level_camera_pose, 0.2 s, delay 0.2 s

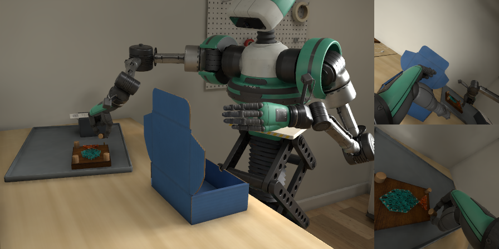R -285 356 1186, 1 97 25, -95 -7 30, 4, tips 15 32 124, 17 58 125, 7 44 67, -10 40 59, -21 40 53. L 138 219 962, -86 15 49, 51 22 83, 96, tips 15 12 123, 21 -106 124, 4 -106 125, -13 -107 122, -28 -104 102. Base. Camera 430, 0 26 97, 100 -1 0
R429589546501597525405493530004t500500500i500500500m500500500r500500500l500500500 L535555490414515549551522583096t500500500i500500500m500500500r500500500l500500500 B500500500

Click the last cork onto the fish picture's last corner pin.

R430585545488599504411487544000t502516494i502484494m500501497r499501498l500501499
